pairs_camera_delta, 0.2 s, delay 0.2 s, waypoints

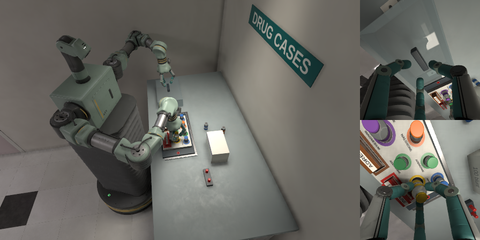R -19 85 1094, 16 65 74, 61 53 -59, 27, tips 0 -23 146, 17 10 146, -19 10 146. L -93 -259 1344, 13 74 66, 98 -18 1, 43, tips 0 29 147, 26 -15 147, -26 -15 147. Base. Camera 947, -4 -67 -74

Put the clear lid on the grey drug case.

R: position x=+2 y=+4 z=+6 rotation rx=-0.5 ry=-0.6 rz=+0.6 grip=-15 thumb thumb_x=+0 thumb_y=+10 thumb_z=-4 index index_x=-10 index_y=-7 index_z=-5 middle middle_x=+13 middle_y=-9 middle_z=-6 | L: position x=+2 y=+19 z=+23 grip=+9 thumb thumb_x=+0 thumb_y=+5 thumb_z=+0 index index_x=+4 index_y=-2 index_z=+0 middle middle_x=-4 middle_y=-2 middle_z=+0 | base forward=+0 left=+0 turn_left=-0.1
